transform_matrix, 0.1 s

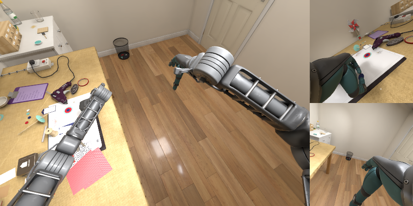R 619 -37 1114, 15 26 -95, 97 15 19, 96, tips 15 -12 123, 21 106 124, 4 106 125, -13 107 122. L 583 453 807, 8 19 -98, 33 -93 -16, 6, tips 18 -32 106, 18 -62 107, 6 -43 70, -10 -41 63. Base. Camera 229 6 1492, 54 5 -84, 9 -100 0
right matrix: -0.196 0.970 0.146 0.619 0.953 0.153 0.260 -0.037 0.230 0.190 -0.955 1.114; gripper: 0.096; thumb: 0.015 -0.012 0.123; index: 0.021 0.106 0.124; middle: 0.004 0.106 0.125; ring: -0.013 0.107 0.122
left matrix: 0.942 0.326 0.075 0.583 0.307 -0.932 0.195 0.453 0.134 -0.160 -0.978 0.807; gripper: 0.006; thumb: 0.018 -0.032 0.106; index: 0.018 -0.062 0.107; middle: 0.006 -0.043 0.070; ring: -0.010 -0.041 0.063
base: 0.000 0.000 0.000

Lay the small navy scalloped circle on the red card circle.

right matrix: -0.195 0.970 0.146 0.618 0.954 0.153 0.259 -0.037 0.229 0.190 -0.955 1.114
left matrix: 0.966 0.212 0.148 0.573 0.167 -0.949 0.269 0.467 0.198 -0.235 -0.952 0.821; gripper: 0.004; thumb: 0.018 -0.033 0.106; index: 0.018 -0.061 0.107
